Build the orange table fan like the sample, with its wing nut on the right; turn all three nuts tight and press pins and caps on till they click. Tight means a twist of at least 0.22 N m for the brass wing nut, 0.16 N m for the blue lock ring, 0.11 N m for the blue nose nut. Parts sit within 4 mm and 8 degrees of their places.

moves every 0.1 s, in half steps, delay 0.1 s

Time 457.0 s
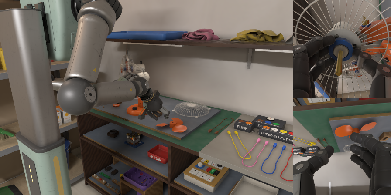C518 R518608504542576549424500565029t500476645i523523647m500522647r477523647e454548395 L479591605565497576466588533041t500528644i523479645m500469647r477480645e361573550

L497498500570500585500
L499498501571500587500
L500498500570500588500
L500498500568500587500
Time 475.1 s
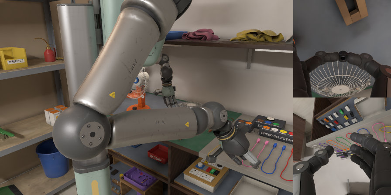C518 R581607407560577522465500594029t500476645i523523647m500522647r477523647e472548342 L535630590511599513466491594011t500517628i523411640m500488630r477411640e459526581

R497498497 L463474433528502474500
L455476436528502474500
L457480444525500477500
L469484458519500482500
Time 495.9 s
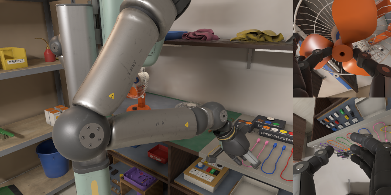C518 R581607407561576522466500594029t500476645i523523647m500522647r477523647e472548343 L469590591566493575456577546033t500527645i523421644m500476646r477422645e397527529

L507498505500500500500e498504489
Le499504490
L503500500
hold
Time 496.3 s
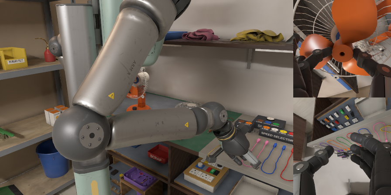C518 R581607407561576522466500594029t500476645i523523647m500522647r477523647e472548343 L470589592566493575456577546033t500527645i523421644m500476646r477422645e397527528

hold
L505498506e499502496
L511498512e499506490
L516498518e502508490
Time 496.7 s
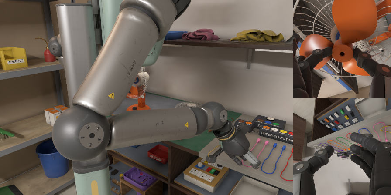C518 R581607407561576522466500594029t500476645i523523647m500522647r477523647e472549343 L470590593566493575456577546033t500527645i523421644m500476646r477422645e396527527

L519498521
L518498519
L515500516i500501501
L511498512
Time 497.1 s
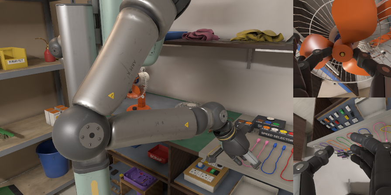C518 R581607407561576522466500594029t500476645i523523647m500522647r477523647e472548343 L474589597566493575456577546033t500527645i523421644m500476646r477422645e398529528

L505498506
hold
Lt500488497m500517495
L504500502t500489497i500501500m500515495r500501501
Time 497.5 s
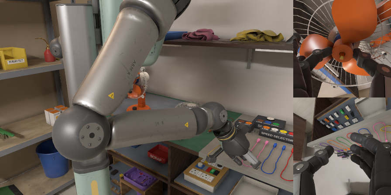C518 R581607407561576522466500594029t500476645i523523647m500522647r477523647e472548343 L475589598566493575456577546033t500527645i523422645m500476646r477422645e398529528

Lt500490498m500514496
Lt500488497m500517495
L501498501t500485495m500522492
L500498500t500482494m500525490
L501498499m500525491
L500498497t500490497m500515495
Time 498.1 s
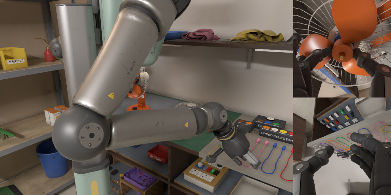C518 R581607407561576522466500594029t500476645i523523647m500522647r477523647e472548343 L474589598566493575456577546033t500526645i523423645m500476646r477423646e398529528

Lm500514496
Lm500515495
Lt500487497m500518494r500499499
Lt500492498m500511497
Lt500499500m500502500r500499500
Lt500501500m500499500r500500501
Lr500501501
Lt500501500m500499500
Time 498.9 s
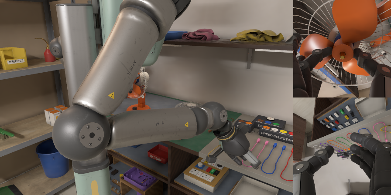C518 R581607407561576522466500594029t500476645i523523647m500522647r477523647e472548343 L474589598566493575456577546036t500529645i523423645m500475646r477422645e398529528

Lm500499500r500501500
Lt500504500m500496500
Lt500506499i500488494m500492500r500488494
Lt500507499i500486492r500486492
Lt500504500i500486492r500486492
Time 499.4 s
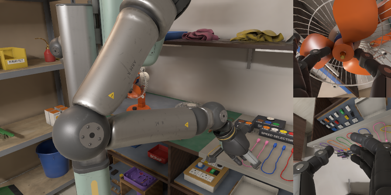C518 R581607407561576522466500594029t500476645i523523647m500522647r477523647e472548343 L474589598566493575456577546045t500533645i523418643m500470646r477418644e398529528

Lt500501500i500487491r500488492
Li500489493r500487491
Li500491494r500490492
Li500494495r500493494
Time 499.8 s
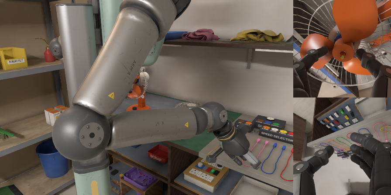C518 R581607407561576522466500594029t500476645i523523647m500522647r477523647e472548343 L474589598566493575456577546051t500535645i523401632m500467646r477401632e398529528

Li500497497
Li500498498
Li500496496
L500500497i500496496
L495500491
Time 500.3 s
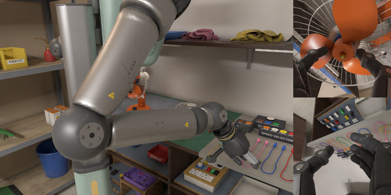C518 R581607407561576522466500594029t500476645i523523647m500522647r477523647e472548343 L474589597566493575456577546051t500535645i523401632m500467646r477398629e398529528

L485500481i500496496
L474502469i500496496
L471502462
L475502466
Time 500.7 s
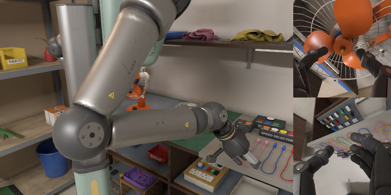C518 R581607407561576522466500594029t500476645i523523647m500522647r477523647e472548343 L469590592566493575456577545051t500535645i523401632m500467646r477398629e396527524

L484500477
L493500490
hold
hold
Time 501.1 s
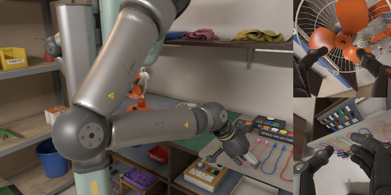C518 R581607406561576522466500594029t500476645i523523647m500522647r477523647e472548343 L467590589566493575456577546051t500535645i523401632m500467646r477398629e395527522

hold
Li500496496
B498505508
B493516524
B486527542
